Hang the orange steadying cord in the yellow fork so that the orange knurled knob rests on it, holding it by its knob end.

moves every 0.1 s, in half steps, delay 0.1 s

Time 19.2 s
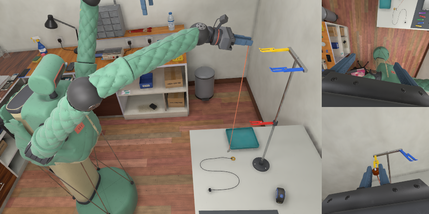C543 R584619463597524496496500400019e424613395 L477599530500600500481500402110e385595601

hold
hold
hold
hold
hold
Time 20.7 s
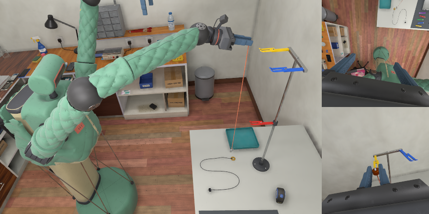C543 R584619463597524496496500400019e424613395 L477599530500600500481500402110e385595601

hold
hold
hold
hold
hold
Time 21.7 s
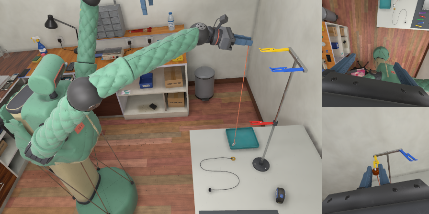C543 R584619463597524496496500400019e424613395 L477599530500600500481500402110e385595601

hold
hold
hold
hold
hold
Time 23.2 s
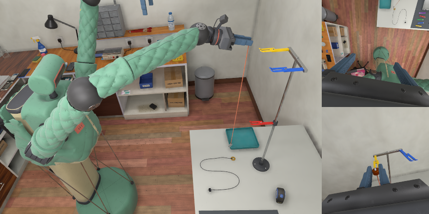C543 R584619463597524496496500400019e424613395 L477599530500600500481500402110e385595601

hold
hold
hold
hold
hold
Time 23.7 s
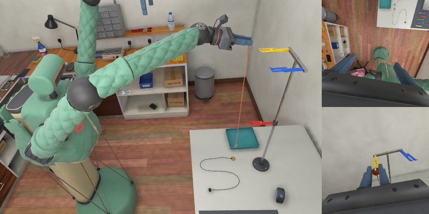C543 R584619463597524496496500400019e424613395 L477599530500600500481500402110e385595601

hold
hold
hold
hold
hold
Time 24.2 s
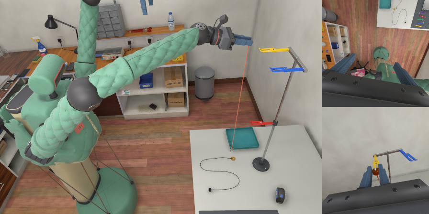C543 R584619463597524496496500400019e424613395 L477599530500600500481500402110e385595601

hold
hold
hold
hold
R500498498
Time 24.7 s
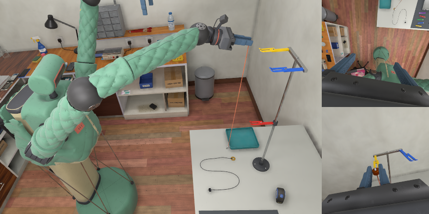C543 R584619463597524496496500400019e424613395 L477599530500600500481500402110e385595601

R504500498
R510504498
R514508498e527522525
R516510498
R516510498500502500500
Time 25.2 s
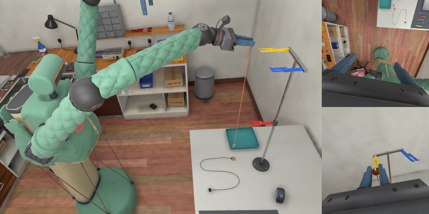C543 R587621463597524496496500400019e425615397 L477599530500600500481500402110e385595601

R516510496
R514508496
R514504496
R516502496
R516498496
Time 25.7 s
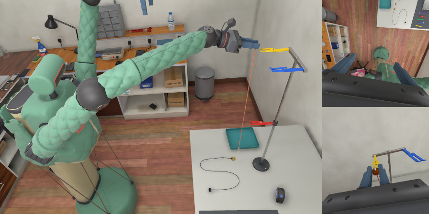C543 R592624463597524495495500400019e429618400 L477599530500600500481500402110e385595601

R516496496
R516496496
R516498496
R516498496
R516500496
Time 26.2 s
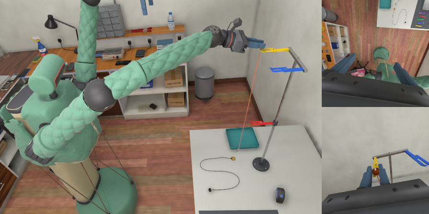C543 R598624463597524495495500400019e433622403 L478599530500600500481500402110e385595601

R514504496
R512508496
R508508496
R502508496
R498504498
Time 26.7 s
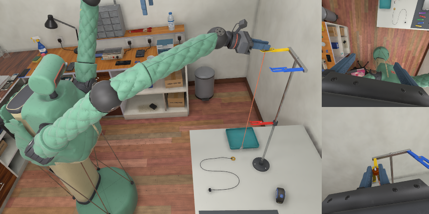C543 R602626463597524495495500400019e437626405 L478599530500600500481500402110e385595601

R496502498
hold
hold
hold
hold
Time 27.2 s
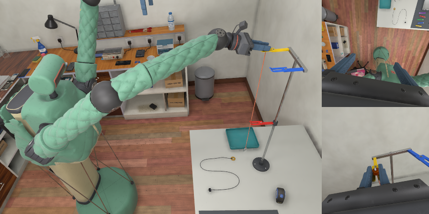C543 R603627463597524495495500400019e437626405 L477599530500600500481500402110e385595601

hold
hold
hold
hold
hold
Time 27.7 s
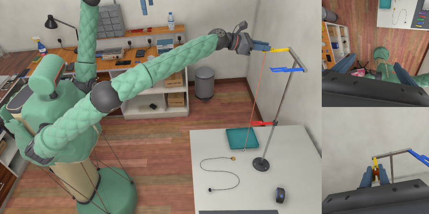C543 R603627463597524495495500400019e437626405 L477599530500600500481500402110e385595601

hold
hold
hold
hold
hold
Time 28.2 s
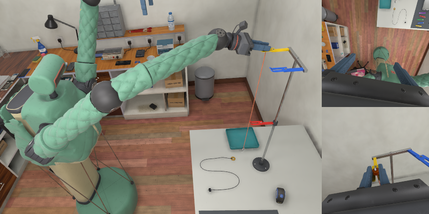C543 R603627463597524495495500400019e437626405 L477599530500600500481500402110e385595601

hold
hold
hold
hold
hold
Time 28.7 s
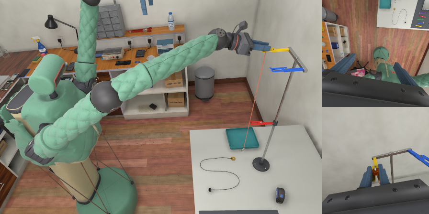C543 R603627463597524495495500400019e437626405 L477599530500600500481500402110e385595601

hold
hold
hold
hold
R494498498
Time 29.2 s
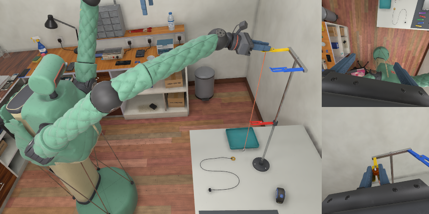C543 R603627463597524495495500400019e437626405 L477599530500600500481500402110e385595601

R494498498500500500531
hold
hold
hold
hold
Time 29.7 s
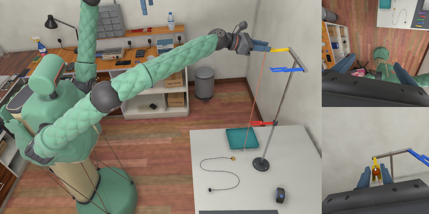C543 R603627463597524495495500400040e437626405 L477599530500600500481500402110e385595601

hold
R494496496
R488494498
R476490497500500500540
R448478499500500500540
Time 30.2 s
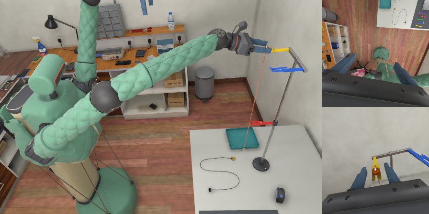C543 R602627463597524495495500400050e437626405 L478599530500600500481500402110e385595601

R422466500500500500540
R404458504500500500540e453452473
R400460502500500500537e449452475
R402460504
R414468502
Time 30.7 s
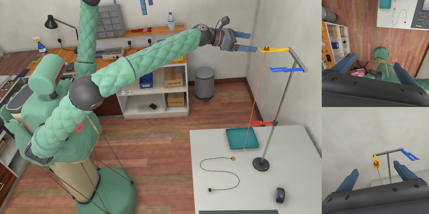C543 R583620464597524495495500400110e423612396 L477599530500600500481500402110e385595601

R444480501
R470488499
hold
R496496498
hold
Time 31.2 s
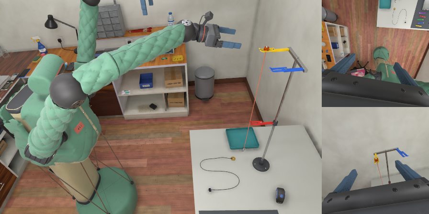C543 R570615464597524495495500400110e414605392 L478599530500600500481500402110e386595600

R492494498
hold
hold
hold
R496498498
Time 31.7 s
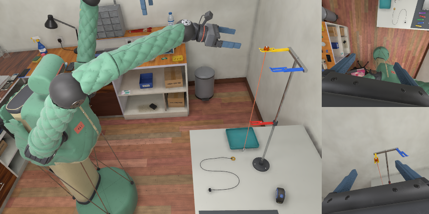C543 R570615464597524495495500400110e414605391 L477599530500600500481500402110e385595601

hold
hold
hold
hold
hold
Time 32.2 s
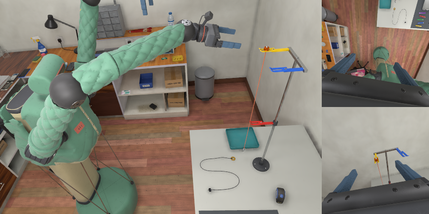C543 R570615464597524495495500400110e413605391 L478599530500600500481500402110e385595601

hold
hold
hold
hold
hold
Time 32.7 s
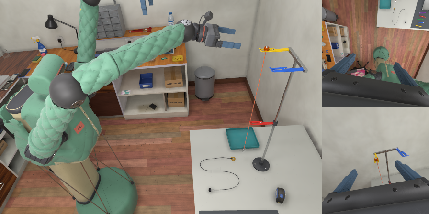C543 R570615464597524495495500400110e414605391 L478599530500600500481500402110e385595601

hold
hold
hold
hold
hold
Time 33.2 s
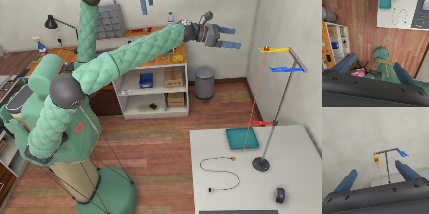C543 R570615465597524495495500400110e414605391 L477599530500600500481500402110e385595601

done
